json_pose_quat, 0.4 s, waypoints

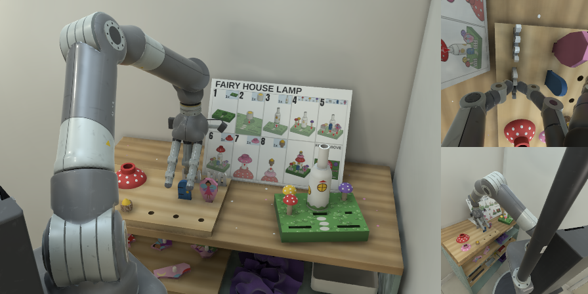R 553 358 66, -6 -4 -100, -81 -58 7, 4, tips 0 -14 177, 30 125 157, 0 13 179, -30 125 157. Camera -173 -591 828, 57 65 -50, 75 -66 0
{"arm": {"position": [0.553, 0.358, 0.066], "rotation": [0.033, 0.889, -0.456, -0.016], "gripper": 0.004, "thumb": [0.000, -0.014, 0.177], "index": [0.030, 0.125, 0.157], "middle": [0.000, 0.013, 0.179], "ring": [-0.030, 0.125, 0.157]}}

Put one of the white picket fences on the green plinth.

{"arm": {"position": [0.553, 0.357, 0.081], "gripper": 0.000, "thumb": [0.000, -0.001, 0.169], "index": [0.030, 0.117, 0.164], "middle": [0.000, -0.010, 0.167], "ring": [-0.030, 0.117, 0.164]}}
